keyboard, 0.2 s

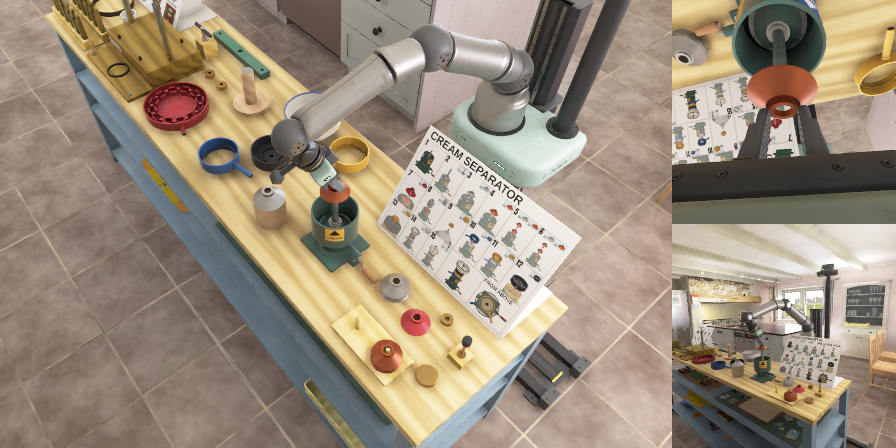R 1 994 882, 42 88 23, -48 -1 88, 27. Base. Camera 2049, 0 80 60, 100 0 0

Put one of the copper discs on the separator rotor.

> f5 x27
